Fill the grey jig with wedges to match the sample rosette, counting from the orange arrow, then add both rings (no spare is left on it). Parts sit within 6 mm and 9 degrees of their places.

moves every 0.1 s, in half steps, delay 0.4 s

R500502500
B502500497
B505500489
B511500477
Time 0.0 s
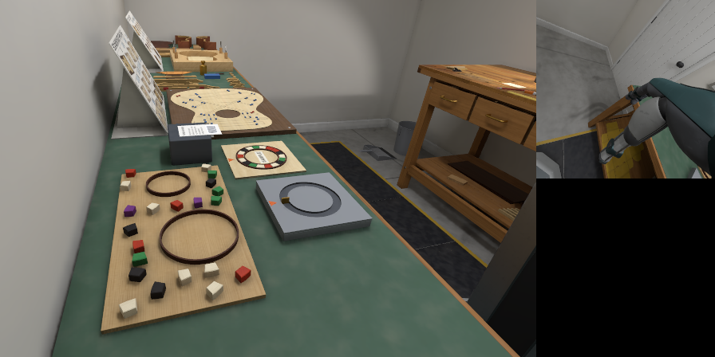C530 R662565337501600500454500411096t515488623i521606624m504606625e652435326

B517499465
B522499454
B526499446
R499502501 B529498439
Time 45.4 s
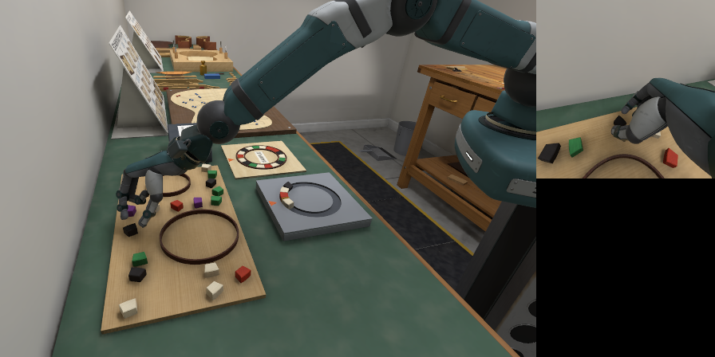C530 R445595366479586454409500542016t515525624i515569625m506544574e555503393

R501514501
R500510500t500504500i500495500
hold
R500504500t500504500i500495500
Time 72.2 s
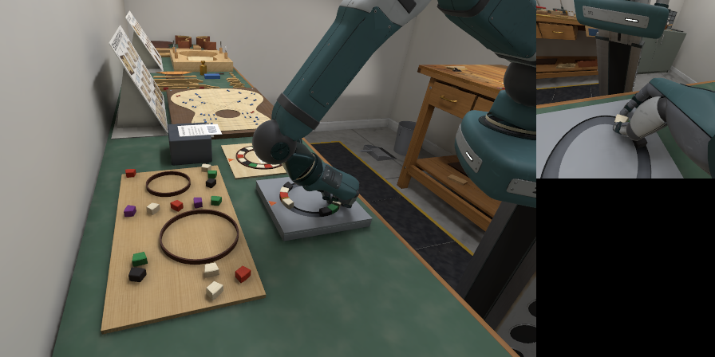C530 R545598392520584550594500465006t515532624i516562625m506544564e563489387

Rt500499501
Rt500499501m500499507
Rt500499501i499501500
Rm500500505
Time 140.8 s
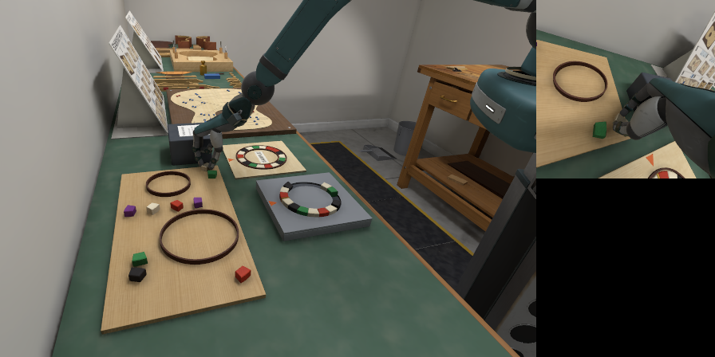C530 R467600431493598484408500540005t515533624i516562625m507543572e554482421

R501506493540444499500
R503506491541446503500m500500497
R505506491545446510500
R507504493546448513500
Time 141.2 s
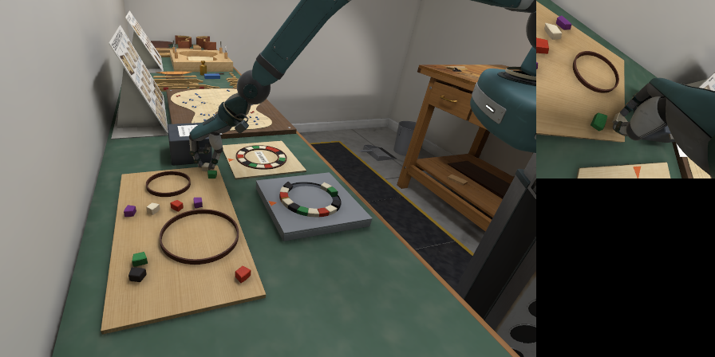C530 R467601431500600506400499508005t515533624i516562625m507543569e554483420

R504488496528468508500m500501498
R504470498507492501500
R514458497484514493500
R527454492470532485500
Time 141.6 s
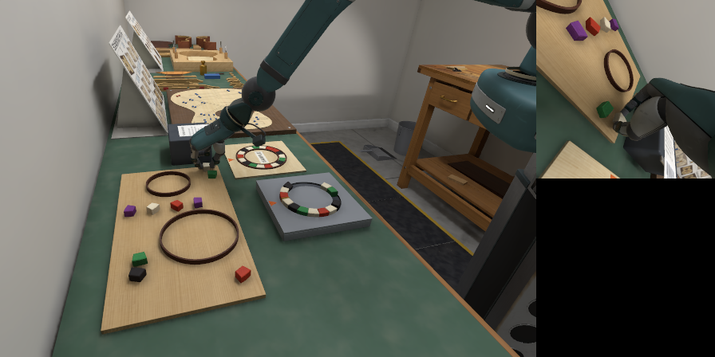C530 R467601430484590539407499463005t515533624i516561625m507544565e554482417

R541464489458546477500
R549478486454558473500
R556490485453566471500
R558496486457568470500
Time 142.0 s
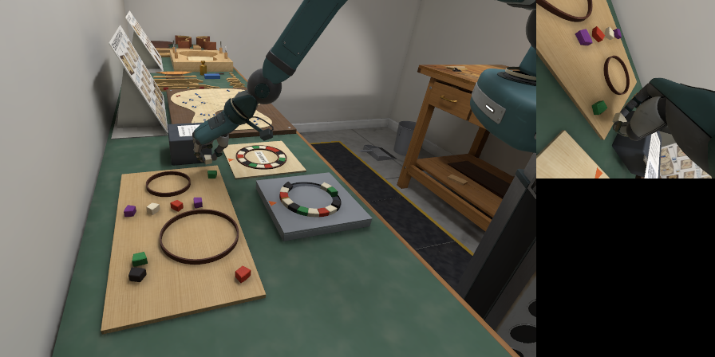C530 R470594429487592536406500466005t515533624i516561625m507545564e555477416

R561500486463570470500
R561504486465572470500
R562504484470574468500
R562506484475574468500
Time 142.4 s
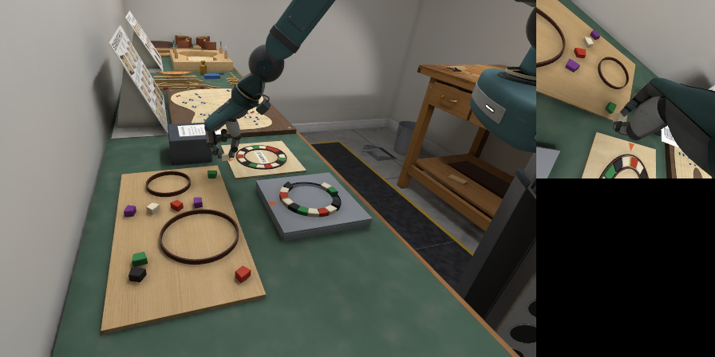C530 R482590425515599503401514507005t515533624i516561625m507545564e559468417

R563506483479574467500
R565506482485574466500
R565504479491574466500
R567504479495574465500
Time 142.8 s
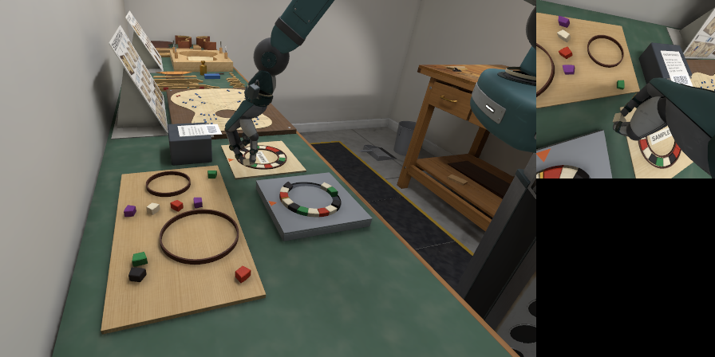C530 R496590420528590467424541549005t515533624i516561625m507545564e561464417

R566504477499572463500
R566504477505570463500
R566502474510568463500
R566500472516566463500
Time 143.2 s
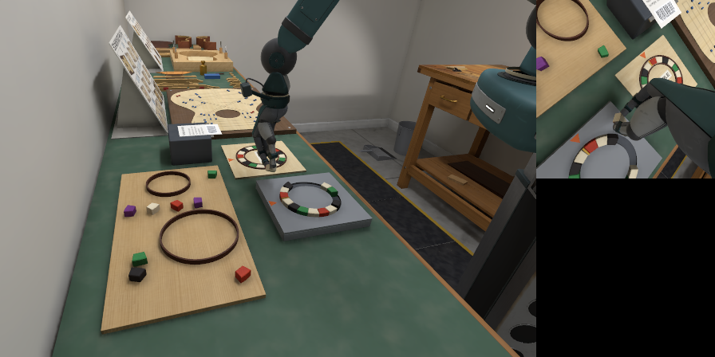C530 R510590415523579444472561574005t515533624i516561625m507545564e563462417

R566502472520562461500
R564502470526558461500
R563504469532556464500
R560504469536550465500
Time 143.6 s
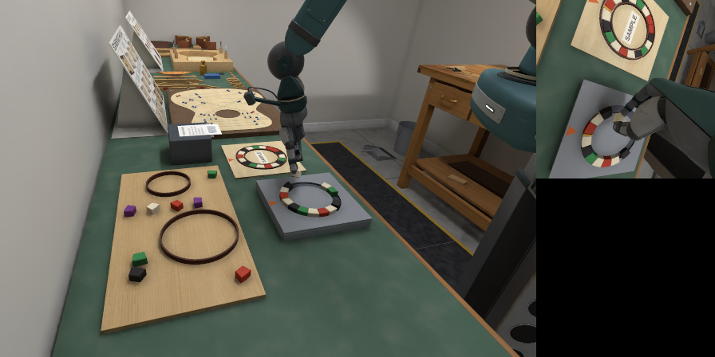C530 R524590410512578438530556577005t515533624i516561625m507545564e563460414

R555506472535542470500
R543510478531532474500
R529518487524520481500
R515520493514512488500
